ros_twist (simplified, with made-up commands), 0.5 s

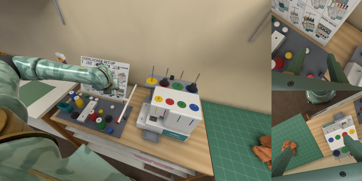R 323 -129 644, 0 0 -100, 0 100 0, 110. L 425 373 243, 47 32 -82, 57 -82 0, 46. Base. Head 30 45. Camera 127 41 647, 62 35 -70, 50 -87 0

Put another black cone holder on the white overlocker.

right_twist: {linear: {x: 0.000, y: 0.000, z: 0.000}, angular: {x: 0.00, y: 0.00, z: 0.00}}
right_gripper: {position: 0.110}
left_twist: {linear: {x: -0.133, y: 0.185, z: -0.079}, angular: {x: 0.00, y: 0.00, z: 0.44}}
left_gripper: {position: 0.046}
cmd_vel: {linear: {x: 0.000, y: 0.000}, angular: {z: 0.000}}
head: {pan: 0.00, tilt: 0.00}
